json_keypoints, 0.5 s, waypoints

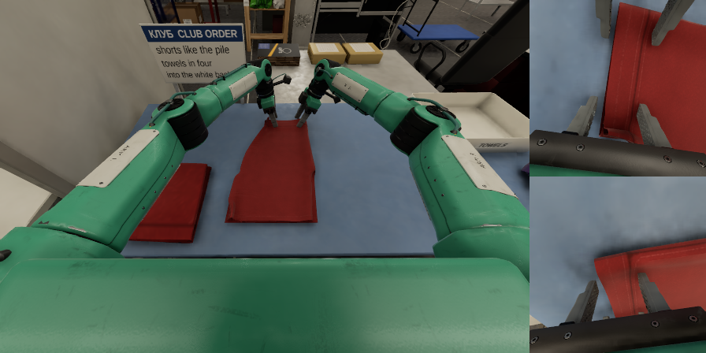R 777 -152 28, -7 35 -93, -100 -2 7, 56. L 780 -47 27, -7 -31 -95, -100 2 6, 56. Base. Head 0 55. Camera 129 -1 526, 57 0 -82, 0 -100 0
{"right": {"points": [785.2, -193.9, 139.9, 814.8, -151.0, 25.3, 738.8, -152.6, 30.4]}, "left": {"points": [787.6, -9.2, 140.5, 741.7, -46.2, 29.3, 817.8, -47.6, 24.5]}, "base": [0.0, 0.0, 0.000], "head": [-0.002, 0.959]}

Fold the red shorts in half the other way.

{"right": {"points": [784.1, -190.8, 132.6, 813.7, -147.9, 18.0, 737.7, -149.6, 23.1]}, "left": {"points": [787.0, -11.7, 133.0, 741.0, -48.7, 21.8, 817.1, -50.1, 16.9]}}
